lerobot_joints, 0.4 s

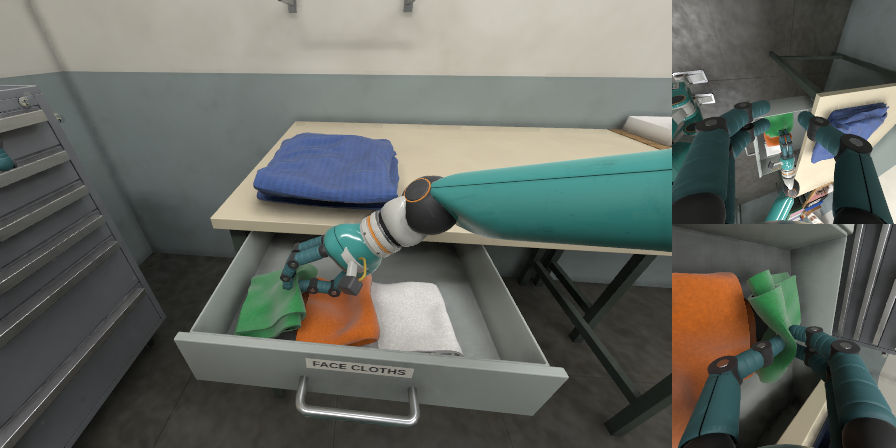R joints 65 20 -78 54 122 -37 -75, 497 98 738, 1 75 -66, 0 66 75, 3, tips 0 -8 141, 12 12 146, -12 12 146. L joints 109 105 -121 119 -82 40 26, 408 387 950, 34 -21 -91, 94 1 35, 30, tips 0 24 146, 12 -23 147, -12 -23 147. Torso joints 486. Base. Head 6 34. Camera 196 9 1061, 82 8 -56, 10 -100 0
{"right_j1.pos": 64.8, "right_j2.pos": 19.6, "right_j3.pos": -77.6, "right_j4.pos": 53.7, "right_j5.pos": 121.7, "right_j6.pos": -36.9, "right_j7.pos": -75.4, "right_grip.pos": 2, "right_thumb_x.pos": 0.0, "right_thumb_y.pos": -7.8, "right_thumb_z.pos": 141.5, "right_index_x.pos": 11.5, "right_index_y.pos": 12.4, "right_index_z.pos": 146.3, "right_middle_x.pos": -11.5, "right_middle_y.pos": 12.0, "right_middle_z.pos": 146.4, "left_j1.pos": 109.1, "left_j2.pos": 104.7, "left_j3.pos": -121.2, "left_j4.pos": 119.0, "left_j5.pos": -81.6, "left_j6.pos": 40.3, "left_j7.pos": 26.4, "left_grip.pos": 24, "left_thumb_x.pos": 0.0, "left_thumb_y.pos": 24.3, "left_thumb_z.pos": 145.9, "left_index_x.pos": 11.5, "left_index_y.pos": -23.1, "left_index_z.pos": 146.8, "left_middle_x.pos": -11.5, "left_middle_y.pos": -23.0, "left_middle_z.pos": 147.1, "t1.pos": 485.8, "forward.pos": 0.0, "left.pos": 0.0, "turn_left.pos": 0.0, "pan.pos": 5.6, "tilt.pos": 34.3}

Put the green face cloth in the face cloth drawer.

{"right_j1.pos": 62.5, "right_j2.pos": 21.6, "right_j3.pos": -75.9, "right_j4.pos": 53.8, "right_j5.pos": 121.7, "right_j6.pos": -38.4, "right_j7.pos": -78.4, "right_grip.pos": 0, "right_thumb_x.pos": 0.0, "right_thumb_y.pos": 11.4, "right_thumb_z.pos": 130.1, "right_index_x.pos": 11.5, "right_index_y.pos": -8.1, "right_index_z.pos": 135.7, "right_middle_x.pos": -11.5, "right_middle_y.pos": -8.9, "right_middle_z.pos": 135.9, "left_j1.pos": 109.1, "left_j2.pos": 104.7, "left_j3.pos": -121.2, "left_j4.pos": 119.0, "left_j5.pos": -81.6, "left_j6.pos": 40.3, "left_j7.pos": 26.4, "left_grip.pos": 24, "left_thumb_x.pos": 0.0, "left_thumb_y.pos": 24.4, "left_thumb_z.pos": 145.8, "left_index_x.pos": 11.5, "left_index_y.pos": -23.2, "left_index_z.pos": 146.7, "left_middle_x.pos": -11.5, "left_middle_y.pos": -23.1, "left_middle_z.pos": 147.0, "t1.pos": 485.8, "forward.pos": 0.0, "left.pos": -0.1, "turn_left.pos": 0.0, "pan.pos": 5.5, "tilt.pos": 34.3}
